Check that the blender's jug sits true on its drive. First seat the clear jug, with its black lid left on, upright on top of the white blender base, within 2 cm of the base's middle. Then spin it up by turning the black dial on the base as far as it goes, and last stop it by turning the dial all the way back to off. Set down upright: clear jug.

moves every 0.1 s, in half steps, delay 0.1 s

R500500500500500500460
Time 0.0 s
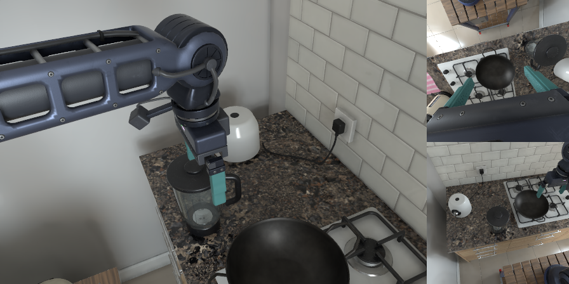C539 R485614364500600500465500594110e380551295

R505504514500498500460
R511510531500498500460
R522520560500490500460
R533528585500478503478
R541538604501456506500
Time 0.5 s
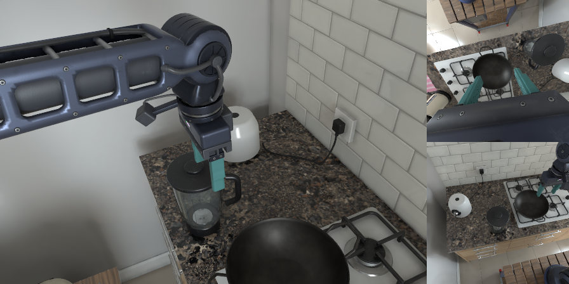C539 R487616370500600500462500592070e384550297

R543544616502434507500
R540544613502416507500
R534542604504404508500
R528540592506400509500
R525538582507398510500
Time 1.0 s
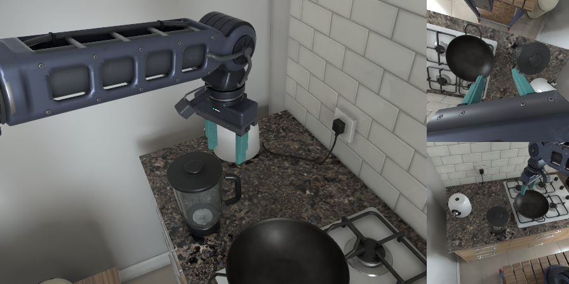C539 R495624392495600500422496562061e403549309

R523538575510396510500
R521538571510396510500
R519538567513396510500
R517538563513398510500
R516538558516398509500
